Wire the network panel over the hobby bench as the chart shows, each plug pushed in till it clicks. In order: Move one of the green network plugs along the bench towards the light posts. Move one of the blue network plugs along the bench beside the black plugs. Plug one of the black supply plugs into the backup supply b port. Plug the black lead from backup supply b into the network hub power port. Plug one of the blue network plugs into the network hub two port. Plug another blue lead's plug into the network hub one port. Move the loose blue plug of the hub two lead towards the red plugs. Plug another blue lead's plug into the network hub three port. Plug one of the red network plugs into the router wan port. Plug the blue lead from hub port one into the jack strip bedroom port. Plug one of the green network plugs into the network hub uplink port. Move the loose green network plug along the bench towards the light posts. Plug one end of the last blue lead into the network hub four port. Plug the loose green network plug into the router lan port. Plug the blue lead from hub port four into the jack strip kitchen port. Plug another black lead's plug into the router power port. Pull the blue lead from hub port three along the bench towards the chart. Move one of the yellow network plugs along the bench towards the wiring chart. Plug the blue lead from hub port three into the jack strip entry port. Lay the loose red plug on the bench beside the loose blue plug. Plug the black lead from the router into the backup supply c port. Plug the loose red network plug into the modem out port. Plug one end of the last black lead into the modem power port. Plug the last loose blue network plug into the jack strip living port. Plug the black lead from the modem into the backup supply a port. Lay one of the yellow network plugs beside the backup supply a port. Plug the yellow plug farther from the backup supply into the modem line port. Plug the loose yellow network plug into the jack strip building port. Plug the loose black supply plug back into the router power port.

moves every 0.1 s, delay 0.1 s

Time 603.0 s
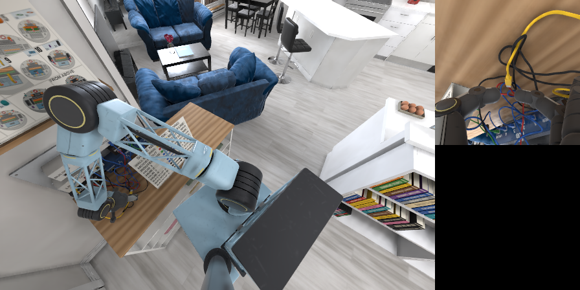C557 R361726311484591539401487490022t500476658i530619662m500522660r470625657e414565328

R491503510500492502500i500503497
R494502506500496501500i500503497
R497501504500498501500i500503497
Ri500503497
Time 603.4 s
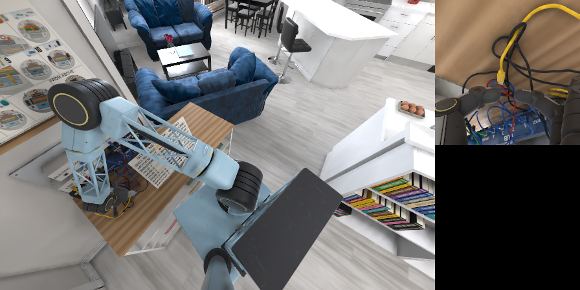C557 R358727314480590538403486482022t500476658i530617664m500522660r470625657e415565330

hold
Ri500505496
Ri500506495
R501501500
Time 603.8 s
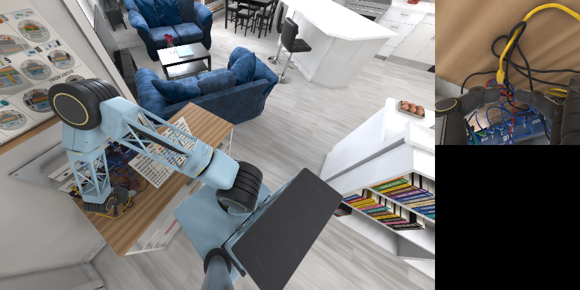C557 R358727314479590538403485482022t500476658i530618663m500522660r470625657e415565330

R502502500498500501500i500505496
R503505500496500503500i500505496
R505508499495501505500i500505496
R506511498494501506500i500503497
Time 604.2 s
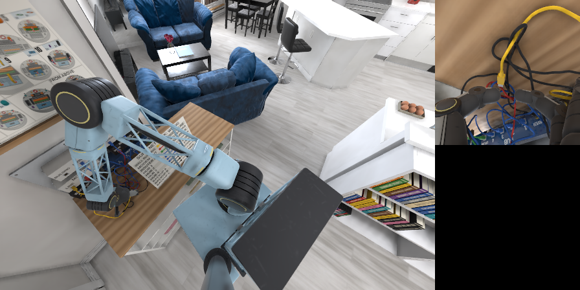C557 R359729314476591534403480483022t500476658i530622659m500522660r470625657e415566333

R506515497494500506500
R504515497495500505500
R502513498496501503500
R500510498
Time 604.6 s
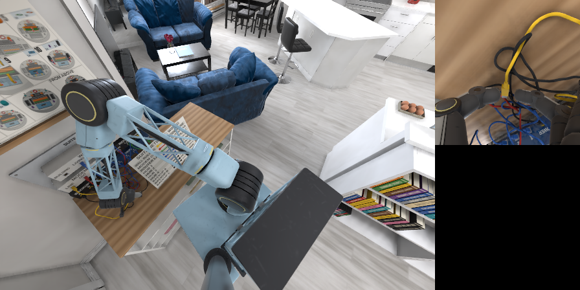C557 R361735312470591528405473486022t500476658i530624657m500522660r470625657e415570338

R499506499499500501500
R499503500
hold
hold
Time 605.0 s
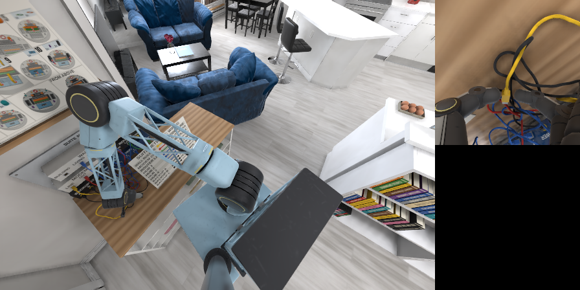C557 R361737312469591527405472486022t500476658i530624657m500522660r470625657e414572338

hold
R500500499t500501500m500498500
R500501499t500505500m500495500
R500501499m500495500
R500501499m500495500
Rt500503500m500495500
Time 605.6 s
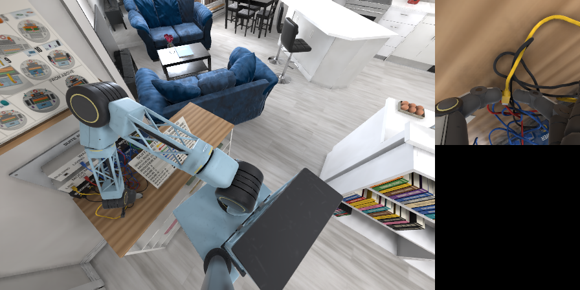C557 R360737312469591527405472486014t500480658i530624657m500517660r470625657e414573338

Rt500503500m500495500
Rt500503500m500495500
Rt500502499m500496498r500499501
Rt500506496i500494505m500488493r500496504
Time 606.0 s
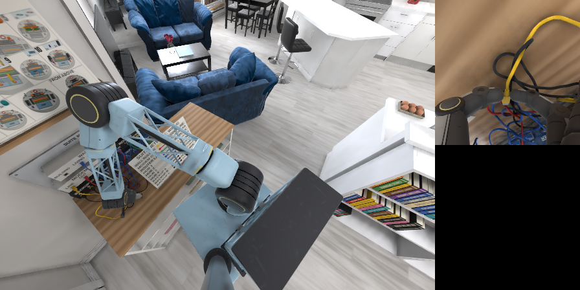C557 R360737312469591527405472486008t500482658i530624657m500514661r470625657e414573338

Rt500510494i500493506m500484490r500491507
Rt500508496i500492506m500487493r500491507
Ri500492506r500492506
R500498501t500509495i500492506r500492506
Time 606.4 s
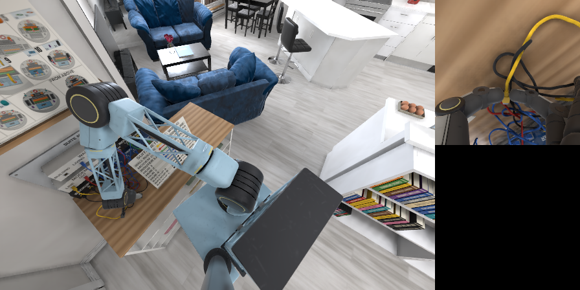C557 R360737312469591527405472486007t500482658i530617663m500513660r470616664e414573338

R500495501i500492505m500486492r500492505
R501490500i500492505r500492505
R501485500i500492505r500492505
R500480500i500492505r500492505
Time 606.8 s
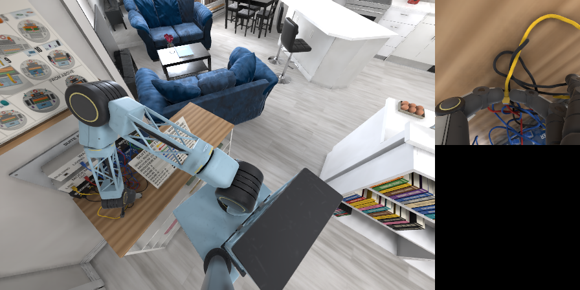C557 R361735312469591527405472486007t500482658i530607670m500513660r470607670e416569338

R500480500i500492505r500492504
R500487500i500493503
R500495500
Ri500497501r500496502
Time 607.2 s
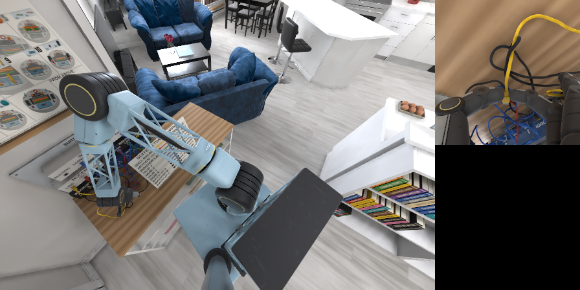C557 R360728312469591527405472486007t500482658i530597675m500513660r470598675e418564337

hold
Ri500498501
R500499500
R498497500501499500500
R497494500502497499500
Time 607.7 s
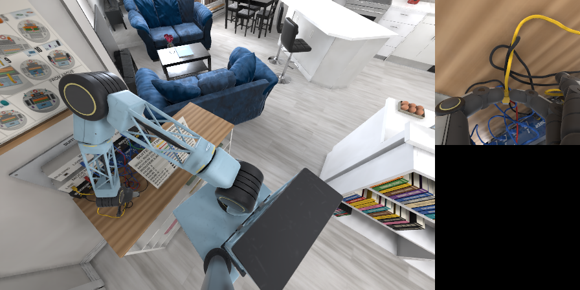C557 R360728312469591527405472486007t500482658i530595676m500513660r470595677e418564337

R494490499504495499500
R491485499506493499500m500485492
R489481499508492498500m500486492
R487478499509491498500t500511494m500484491
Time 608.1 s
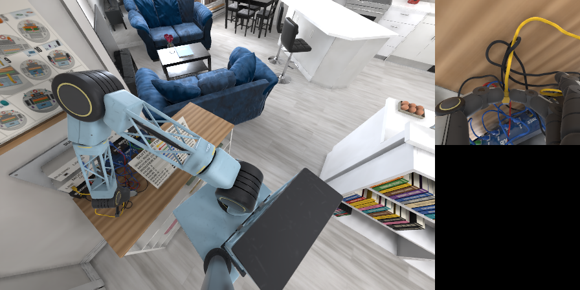C557 R357723312468590531406475475007t500482659i530594676m500512661r470594677e419559331

R485477499509490499500t500513493m500481489
R484476500509490499500t500514492m500479487
R484476499508490499500t500516490m500476484
R484477499508490500500t500518489m500473482
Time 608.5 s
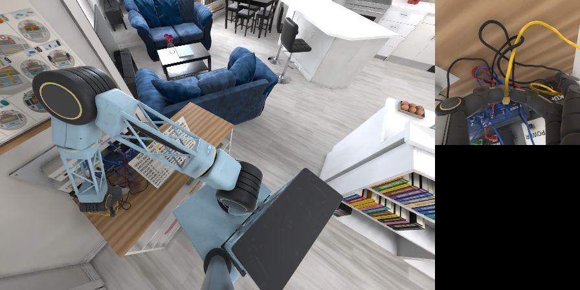C557 R351712311465586537411481459007t500482659i530594676m500512661r470594677e420553324

R483476500508490501500t500518488m500472480
R483477500508491501500t500519488
R483477500507491501500e506490495
R483477500506491501500
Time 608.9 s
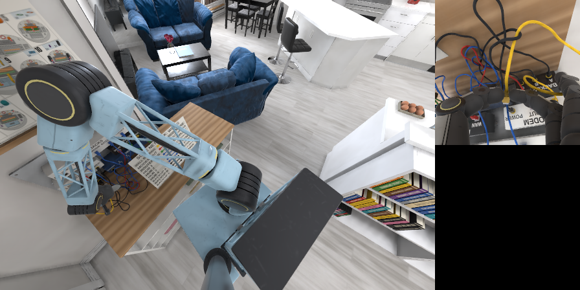C557 R343702311458581541418486444007t500483659i530594676m500512661r470594677e423548320

R483477501506491501500
R482477500506491501500
R481478500505491501500
R481478502505491501500
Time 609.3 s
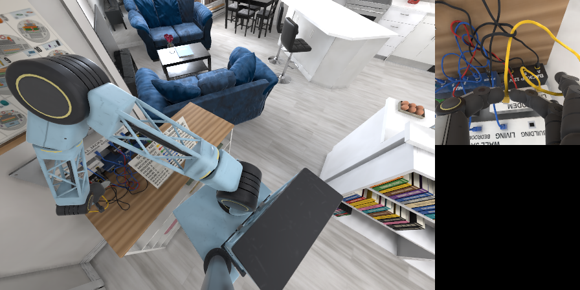C557 R335692311452577542427491432006t500483659i530594676m500512661r470594677e425544318

R482477502504491501500
R482478501503492501500
R482480501502493501500
R484482502501494501500
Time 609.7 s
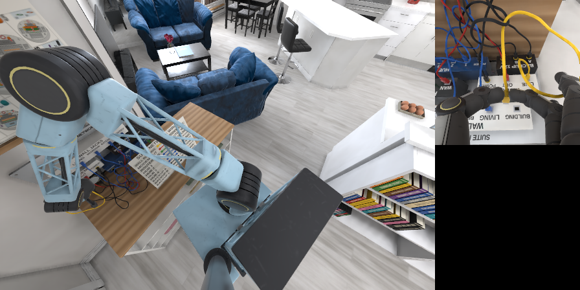C557 R327683312446574540436495423006t500483659i530594676m500512661r470594677e428541317

R487486502500495500500
R490489501500496500500
R493493500500497500500
R497496500
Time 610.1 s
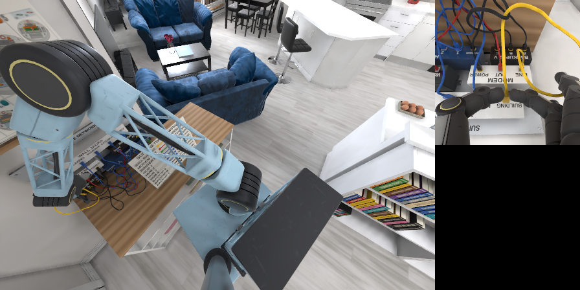C557 R321677312443574536442495419006t500483659i530594676m500512661r470594677e430539318

R499498500
hold
hold
hold
R499500501499500498500
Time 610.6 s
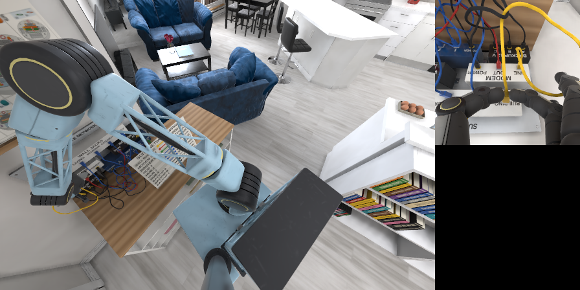C557 R321677312443574536443495418006t500483659i530594676m500512661r470594677e430539318

R496501502499500497500
R492503504498500495500
R489505506497501492500
R485506508496501490500
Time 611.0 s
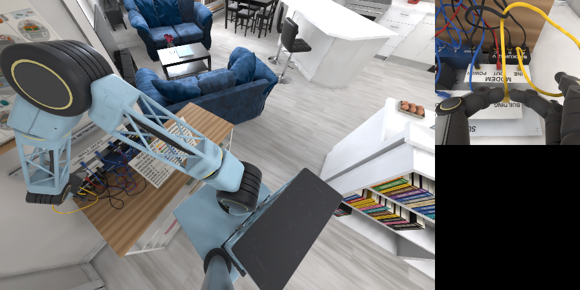C557 R318678314448578534442497418006t500483659i530594676m500512661r470594677e429541320

R484506509496501490500
R485505509497500492500
R488504507498500494500
R493503505498500496500
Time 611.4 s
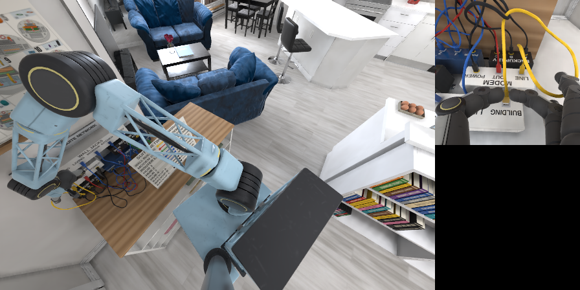C557 R312681317459586531441501419006t500483659i530594676m500512661r470594677e424549325

R496501503499500498500
hold
hold
hold
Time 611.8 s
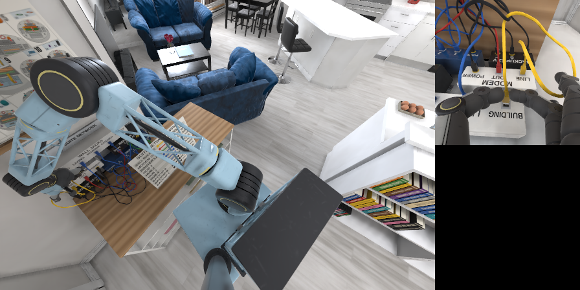C557 R311681318462587530441502419006t500483659i530594676m500512661r470594677e424550327

R500500500
hold
Ri500513493r500514493
R500499500i500516491r500516491
Ri500516491r500516491
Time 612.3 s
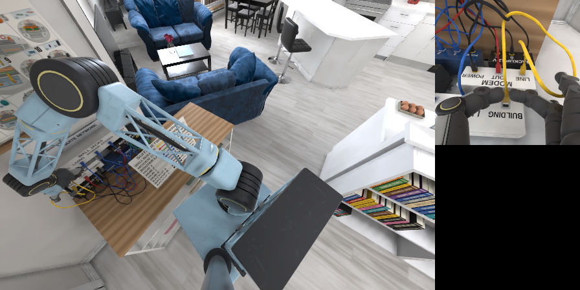C557 R310681318462587530441502419006t500483659i530600673m500512661r470602673e424550327

Ri500515490r500515490
R500500500500500499500i500514490r500514489
Ri500512490
Ri500509492r500508493
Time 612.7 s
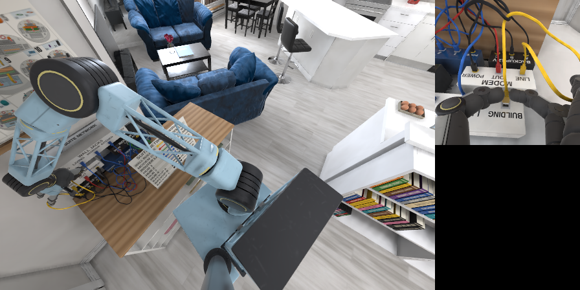C557 R310681318462588530442503419006t500483659i530619661m500512661r470620661e423551327

hold
hold
hold
hold
R499499502
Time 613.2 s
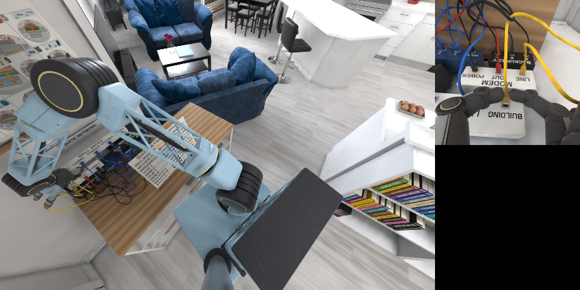C557 R310681318462588530441503419006t500483659i530625656m500512661r470626656e423550327

R497499503499501501500
R496499504
R496499504
R496500503
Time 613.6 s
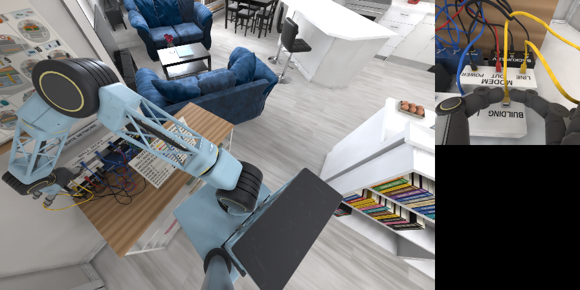C557 R309681319462588530441502419006t500483659i530625656m500512661r470626656e423551327

R496500503
R496500503
R497499504497496502500
R497499505495494503500
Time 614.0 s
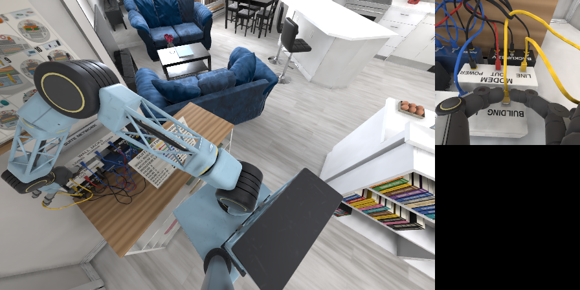C557 R307681321461588528442500418006t500483659i530625656m500512661r470626656e423552330

R496499505496494503500
R494500504497496502500
R492500504
R493500504499499501500
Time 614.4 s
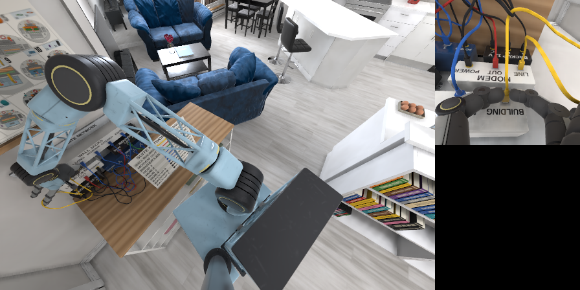C557 R306681322457588521447495415007t500483659i530625656m500513661r470626656e425552334

R493500504
R493500504
hold
hold
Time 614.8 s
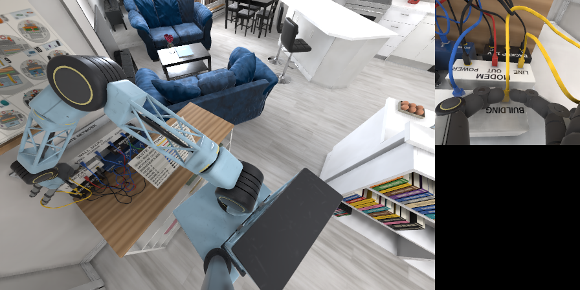C557 R305681322456587521448494415007t500483659i530625656m500513661r470626656e424553334

R498500501t500502499i500499501m500496497r500499501e500502505
R501499499500500500500t500498498m500505498
R503496498t500494498i500499502m500510498
R505492497500500501500t500492498m500511498
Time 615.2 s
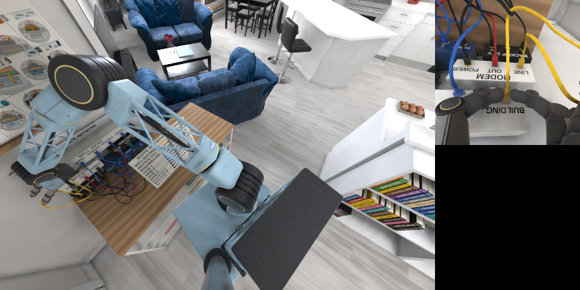C557 R306681322456587521447494415012t500481658i530625657m500516659r470625656e425552334

R510486495t500495500m500506500
R516480493501500502500m500501501
R524473492502500502500t500500501
R530470492
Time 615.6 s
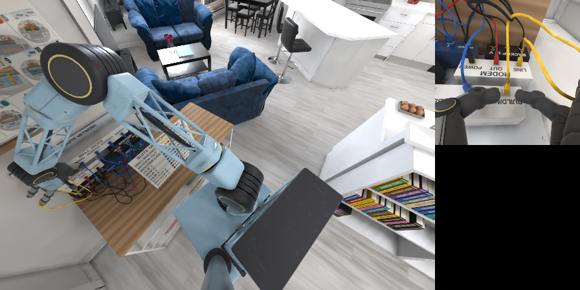C557 R312672319453586523448494415023t500476657i530624658m500522660r470625657e432542331

R531471495501500501500i500501499m500499500
R530475497
R525479497
R520484498500501500500
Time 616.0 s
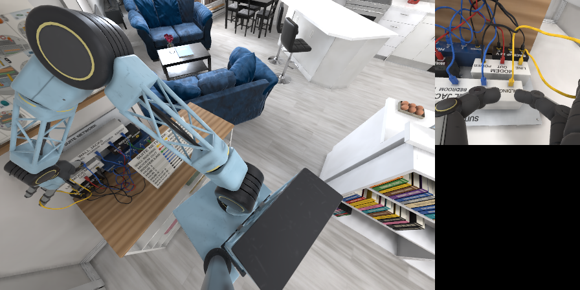C557 R324661317452585524448494415022t500476658i530624658m500521660r470625657e443530327

R514490499i500502498e513491500
R509494499
hold
hold
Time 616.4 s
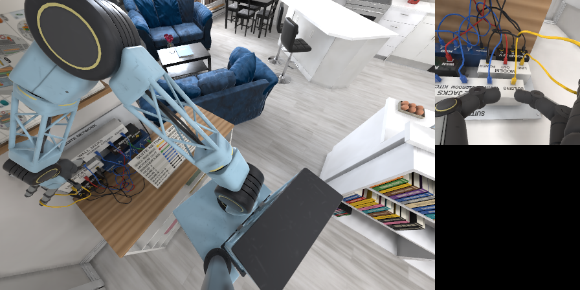C557 R329658317452584524447494415022t500476658i530624657m500521660r470625657e447527327

Ri500502498
hold
Ri500494505
Ri500486511
Ri500485511
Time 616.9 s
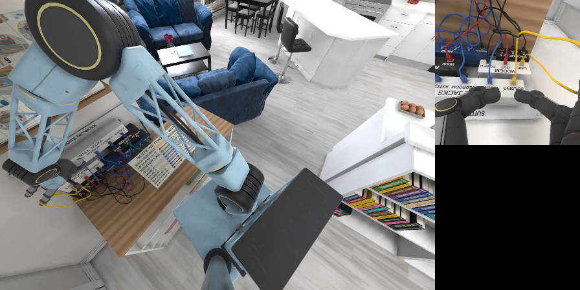C557 R329658317452585524447495415022t500476658i530621660m500521660r470625657e447527327

Ri500485510
Ri500484509
Ri500484508
Ri500484508
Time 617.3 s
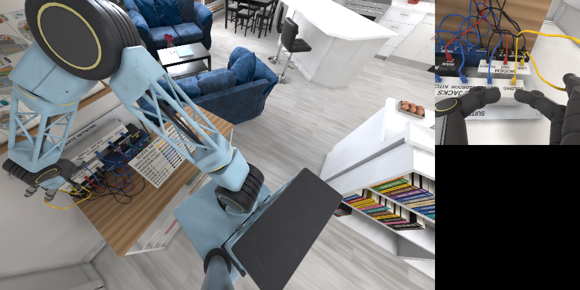C557 R329658317452585524447494415022t500476658i530601673m500521660r470625657e447527327

Ri500483507
Ri500483506
Ri500483505
Ri500483504
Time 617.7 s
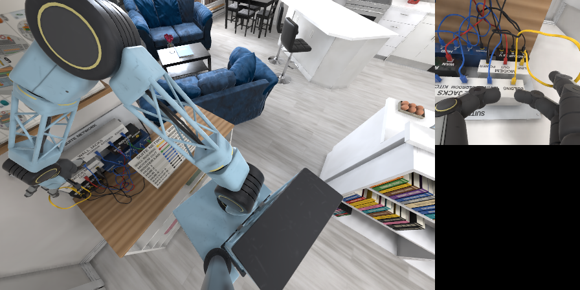C557 R329658317452585524447494415022t500476658i530580682m500521660r470625657e447527327

Ri500483503
Ri500483503
Ri500486501
Ri500490500
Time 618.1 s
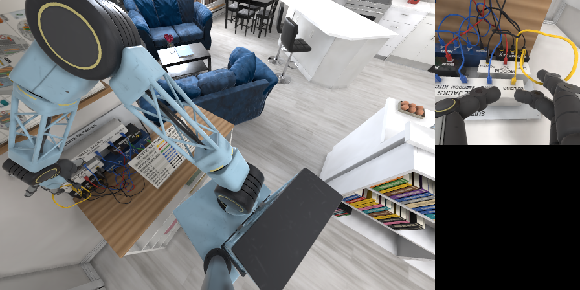C557 R329658317452585524447494415022t500476660i530560686m500521660r470625657e447527327

Ri500493499
Ri500494499
Ri500494499
Ri500494499
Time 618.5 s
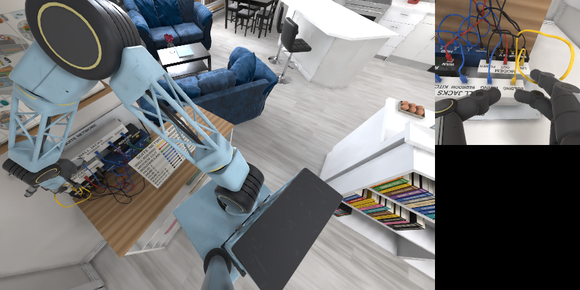C557 R329658317452585524447494415021t500477658i530550685m500521660r470625657e447527327

Ri500494499
Ri500494498
R502498501i500495498
R504496502500500499500i500495498
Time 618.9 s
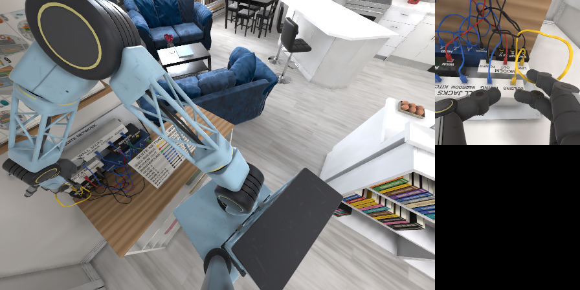C557 R329658317452585524447494415021t500477658i530542683m500521660r470625657e448526327

R509493504i500495498
R513491507499500498500i500495498
R518490511498500498500i500495498
R522489515498500498500i500495498
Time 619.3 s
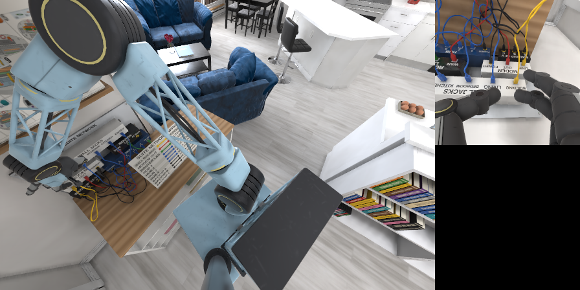C557 R333655319454586523447495415021t500477658i530536681m500521660r470625657e453523329

R523490516499500497500i500495497
R522492515499501497500
R518496513
R514497511499501499500
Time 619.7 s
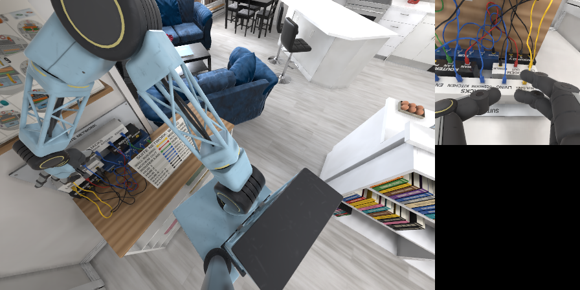C557 R343651325457588522446495416021t500477658i530530678m500521660r470625657e462519330

R510498508
R506499506
R503499503500500499500
hold
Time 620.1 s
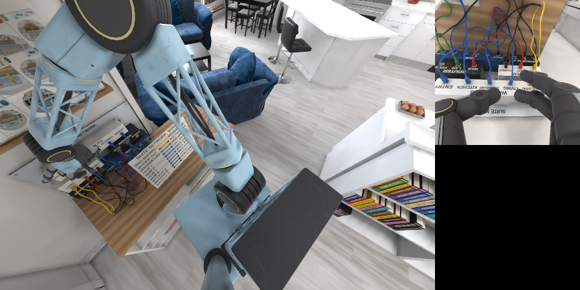C557 R346650328457588521446494416021t500477658i530530678m500521660r470625657e465517331

hold
hold
Rt500499501i500507502
R503501504t500492508i500583488m500494497r500498501
R507501509499500499500t500480510i500593479m500499500r500499500
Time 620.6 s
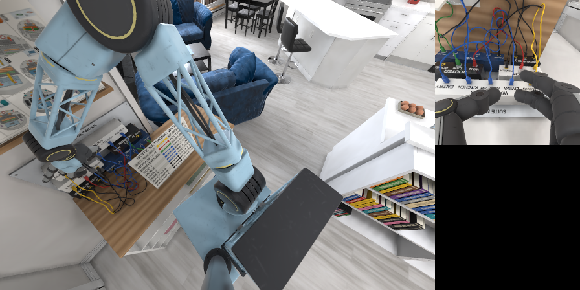C557 R347650329458588521446495416022t500476659i530536679m500521660r470625657e465517331

R513502516t500485503m500501501
R519502523499501498500t500494494r500502499e514498513
R525504532498501497500t500504492
R530506540497501497500t500505495
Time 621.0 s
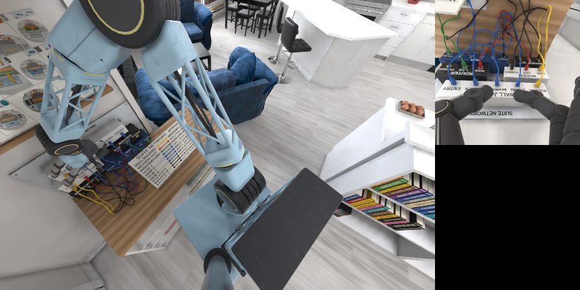C557 R353651337460589521445495417032t500465660i530623658m500521660r470625656e471517337

R532507544497500497500t500507500
R532507544498500496500t500507501
R530508545498501496500t500507500
R529509546497501496500t500506500
